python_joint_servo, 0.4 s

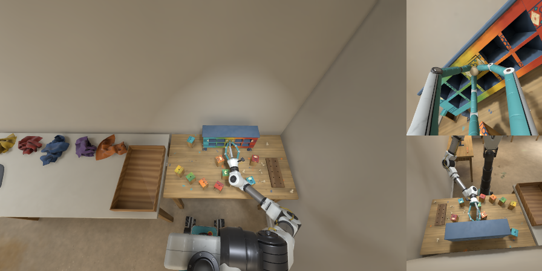R joints 20 37 -60 81 -82 -41 -68, 677 -156 985, 99 11 -2, 1 -30 -95, 17, tips 0 -14 199, 13 7 198, -14 8 199. Torso joints 529. Base. Camera 43 -3 2041, 54 5 -84, 8 -100 0
arm.servo_j([0.343, 0.653, -1.045, 1.416, -1.424, -0.720, -1.180])
arm.gripper.move(0.017)
arm.move_thumb(0.000, -0.014, 0.199)
arm.move_index(0.013, 0.007, 0.198)
arm.move_middle(-0.014, 0.008, 0.199)
torso.move(0.529)
base.move(0.000, 0.000, 0.000)

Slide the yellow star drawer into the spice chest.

arm.servo_j([0.344, 0.652, -1.045, 1.414, -1.425, -0.719, -1.178])
arm.gripper.move(0.031)
arm.move_thumb(0.000, -0.022, 0.199)
arm.move_index(0.019, 0.011, 0.199)
arm.move_middle(-0.020, 0.011, 0.199)
